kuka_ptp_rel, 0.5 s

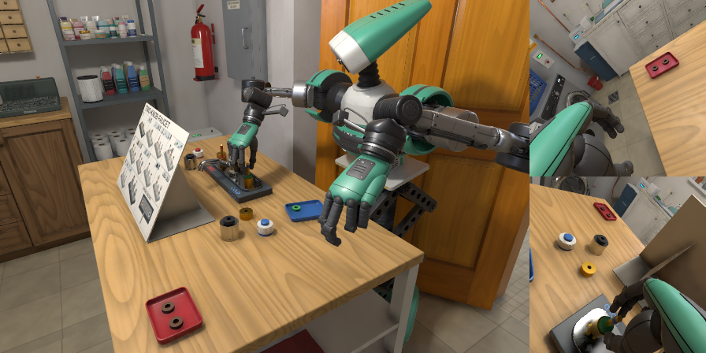R joints 103 53 -82 124 68 -71 51, 484 -78 90, -1 2 -100, 91 41 0, 27, tips 15 26 125, 24 68 126, 6 69 125, -10 40 65, -21 39 59. L joints 121 81 -90 101 -103 76 -148, 545 428 172, 0 0 -100, -98 -21 0, 40, tips 14 -19 124, 24 -74 125, 7 -74 125, -10 -40 66, -21 -39 59. Torso joints 185. Base. Camera 904 801 519, -43 -79 -43, -87 49 -3

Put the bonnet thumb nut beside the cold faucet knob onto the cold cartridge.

R: PTP_REL {A1 4.60, A2 -10.52, A3 1.71, A4 -9.87, A5 4.65, A6 -3.21, A7 -2.93}
R: GRIP(54.1)
R: SET_thumb({thumb_x 0.0, thumb_y -7.8, thumb_z 0.0})
R: SET_index({index_x 0.0, index_y 8.3, index_z 0.0})
R: SET_middle({middle_x 0.0, middle_y 8.1, middle_z 0.1})
L: PTP_REL {A1 0.01, A2 -0.07, A3 0.01, A4 -0.14, A5 0.04, A6 0.00, A7 -0.07}
